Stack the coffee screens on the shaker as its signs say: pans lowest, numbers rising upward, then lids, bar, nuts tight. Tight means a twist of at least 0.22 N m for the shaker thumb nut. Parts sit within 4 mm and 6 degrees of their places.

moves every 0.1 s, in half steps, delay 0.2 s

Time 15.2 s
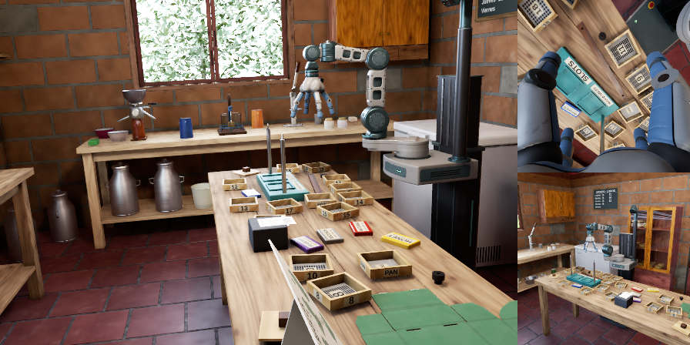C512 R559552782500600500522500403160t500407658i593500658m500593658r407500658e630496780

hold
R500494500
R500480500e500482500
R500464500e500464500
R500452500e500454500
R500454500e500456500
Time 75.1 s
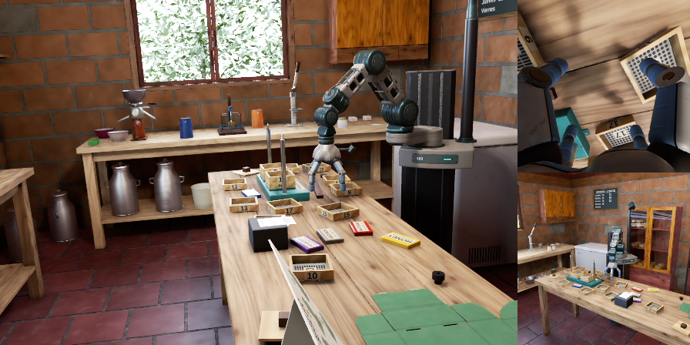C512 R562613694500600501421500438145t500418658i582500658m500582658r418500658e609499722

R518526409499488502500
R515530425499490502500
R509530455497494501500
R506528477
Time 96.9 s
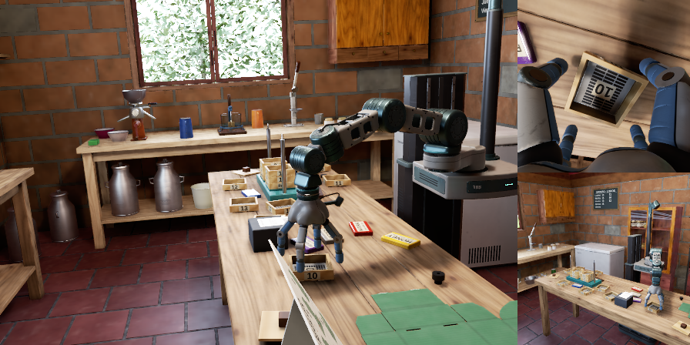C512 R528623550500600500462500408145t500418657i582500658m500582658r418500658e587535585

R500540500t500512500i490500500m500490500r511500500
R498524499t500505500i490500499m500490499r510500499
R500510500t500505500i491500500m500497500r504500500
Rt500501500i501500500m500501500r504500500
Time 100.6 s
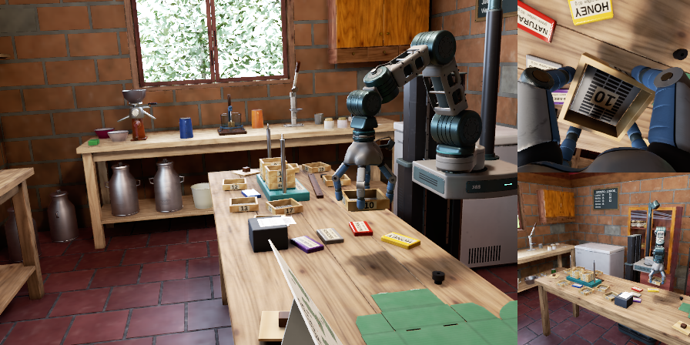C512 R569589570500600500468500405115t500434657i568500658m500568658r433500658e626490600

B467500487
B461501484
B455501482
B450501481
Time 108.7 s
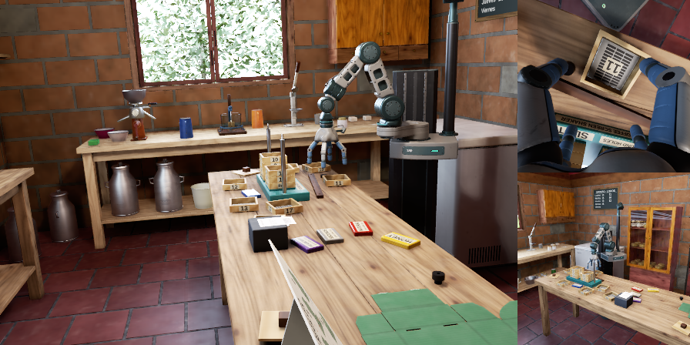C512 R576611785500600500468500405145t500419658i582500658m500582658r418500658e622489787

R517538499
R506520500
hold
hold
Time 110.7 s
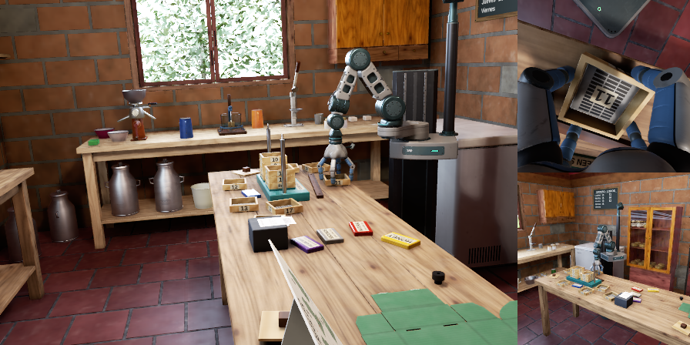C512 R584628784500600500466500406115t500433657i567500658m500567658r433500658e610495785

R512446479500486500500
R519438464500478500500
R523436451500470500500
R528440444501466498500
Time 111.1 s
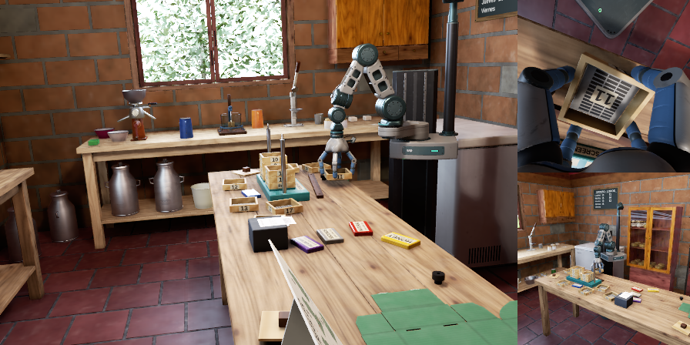C512 R586619781500600500473500404115t500433657i567500658m500567658r433500658e618491784

R528444442501464498500
R528448442500464500500
R528450442500462500500
R529450440500462500500
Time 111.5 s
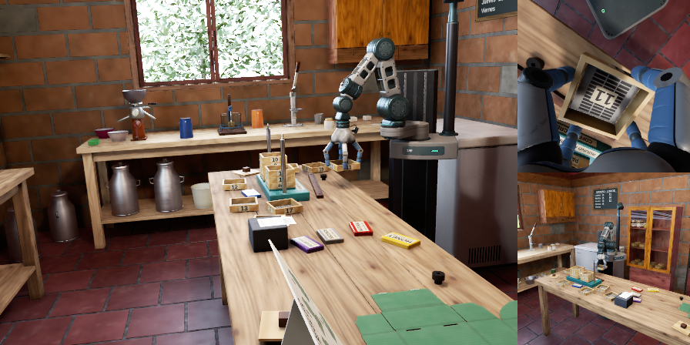C512 R591607770500600500497500400115t500433657i567500658m500567658r433500658e634486780

R529452440500464500500
R529452440499464497500
R528452442499464497500
R528452442500464500500
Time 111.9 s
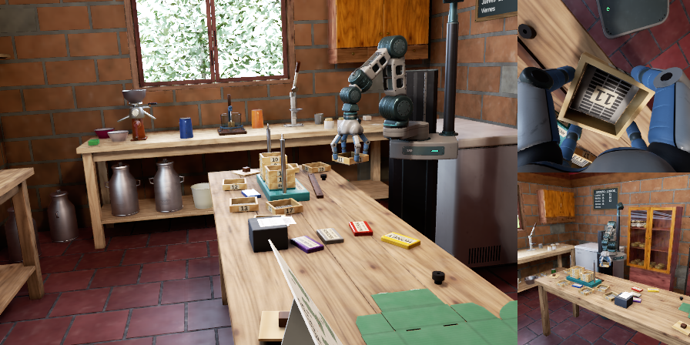C512 R597596757499600501524501403115t500433657i567500658m500567658r433500658e647484779

R528454444500464500500
R527456446500466500500
R522462455500472500500
R518472466500478500500
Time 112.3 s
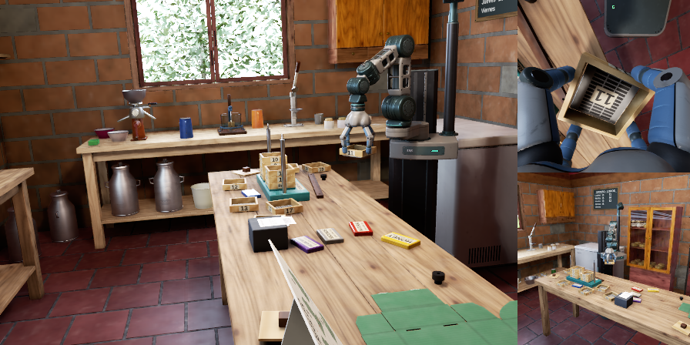C512 R603586745499600500548501412115t500433657i567500658m500567658r433500658e654484779

R512484479499486497500
hold
R498498499
hold
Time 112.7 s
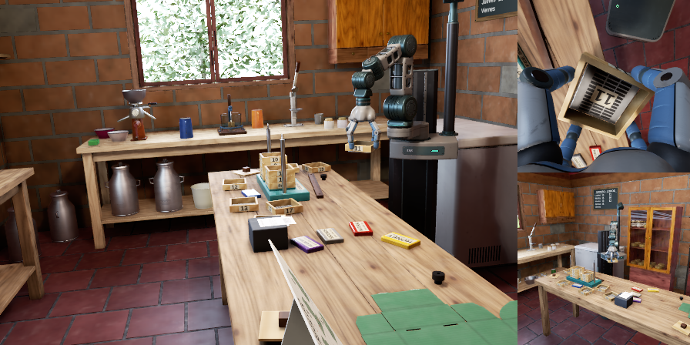C512 R606581739500600500560500420115t500433657i567500658m500567658r433500658e657484778

hold
hold
B503500495
B508500486
B514500475
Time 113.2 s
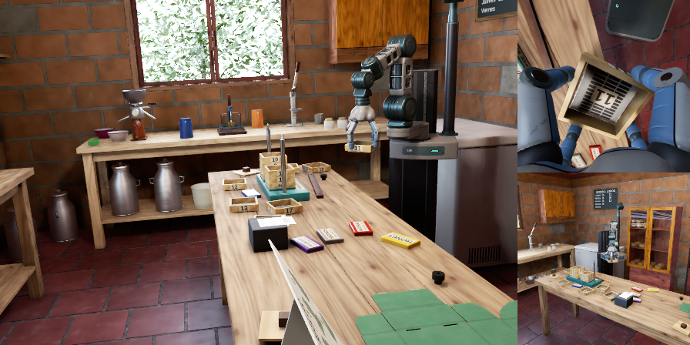C512 R606581739500600500560500420115t500433657i567500658m500567658r433500658e657484778

B520499465
B525499456
R498500499 B529499448
B534498442
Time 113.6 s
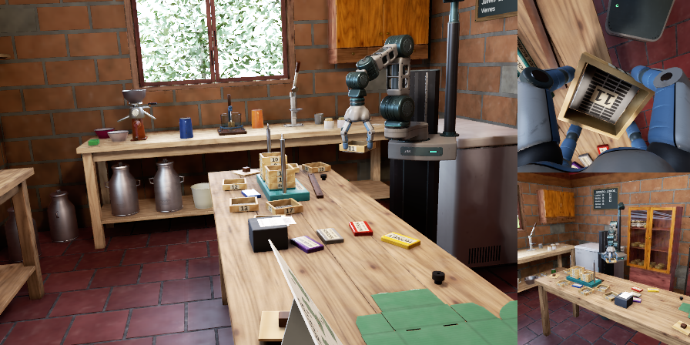C512 R598581739500600500554500416115t500433657i567500658m500567658r433500658e652484775

B538498434
R497500501 B541497430
B543497426
B544497423
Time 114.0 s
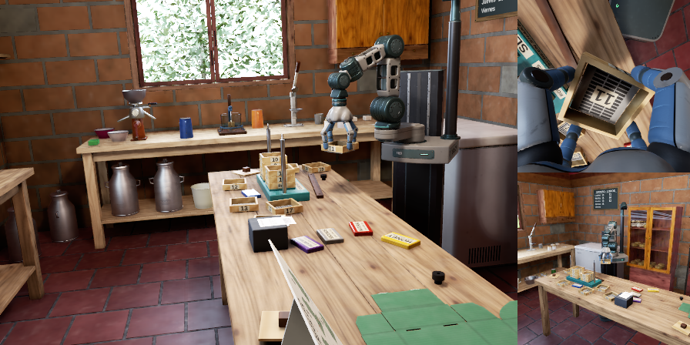C512 R579581743500600500539500408115t500433657i567500658m500567658r433500658e638484769

B546496421
B546496420
B546496422
B544496426
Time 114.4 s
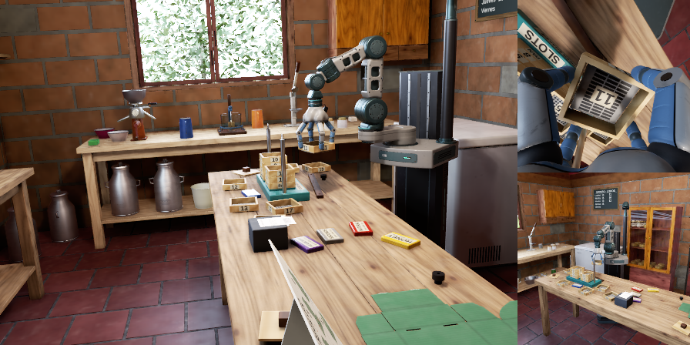C512 R555581753500600500516500401115t500433657i567500658m500567658r433500658e619484764

B543497428
B540497433
B537497438
B533498444
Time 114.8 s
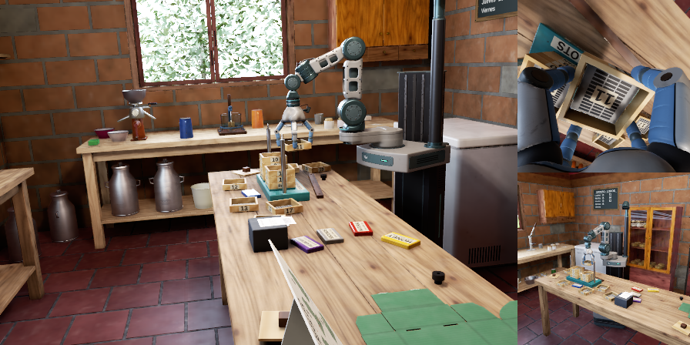C512 R534581768500600500493500400115t500433657i567500658m500567658r433500658e598484764

B528498454
R501498498 B523498461
B518499469
B513499479
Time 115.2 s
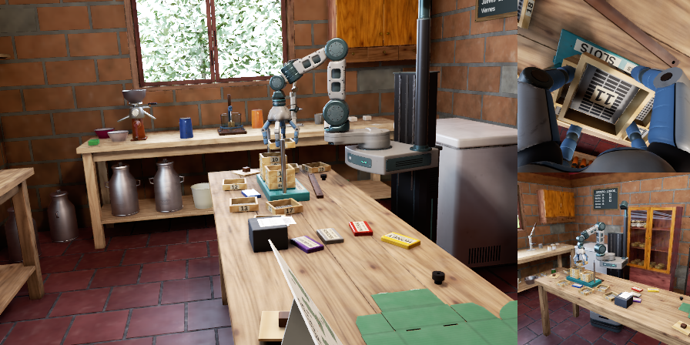C512 R520581782500600500475500403115t500433657i567500658m500567658r433500658e583484767

R501500498 B507499488
hold
hold
R495500502500494500500 B500500500
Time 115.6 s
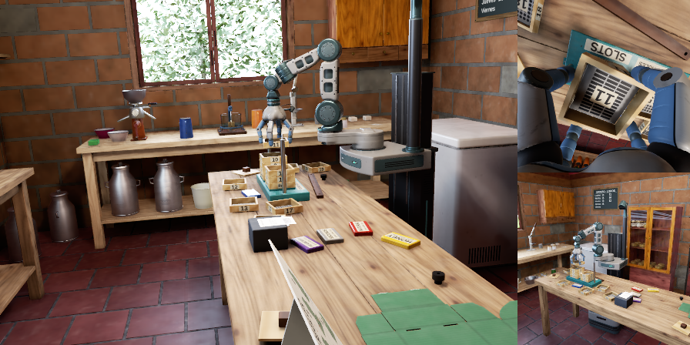C512 R515581788500600500469500405115t500433657i567500658m500567658r433500658e577484769

R486502504500486500500
R482512504500482500500
R484524505500484500500
R490528505500490500500
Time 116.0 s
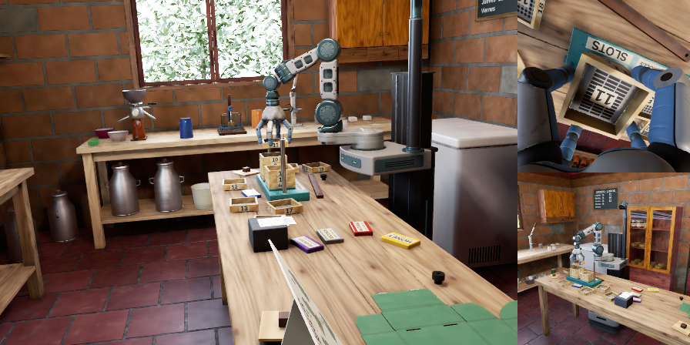C512 R514582788500600500473500404115t500433657i567500658m500567658r433500658e576484769

R497524503
R502514501
hold
R501500498
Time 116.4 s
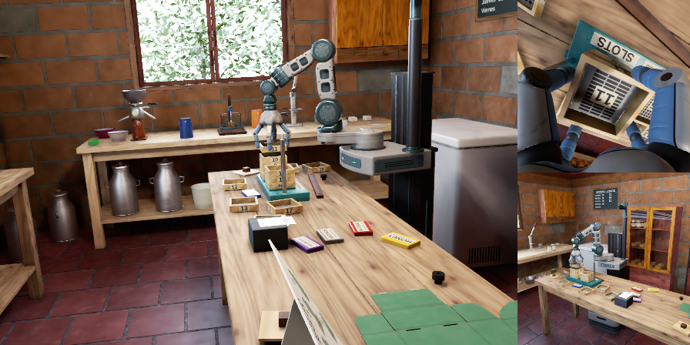C512 R512587789501600500481500402115t500433657i567500658m500567658r433500658e571484772

hold
hold
R500506500
R498514499
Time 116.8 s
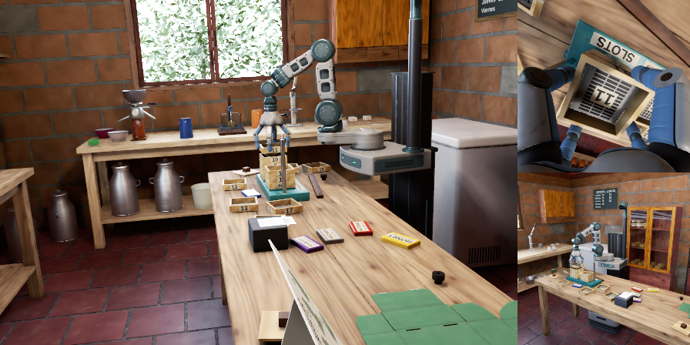C512 R512587789500600500481500402115t500433657i567500658m500567658r433500658e571484772

R498516499499502502500
R500514500
R500510500
R500510500
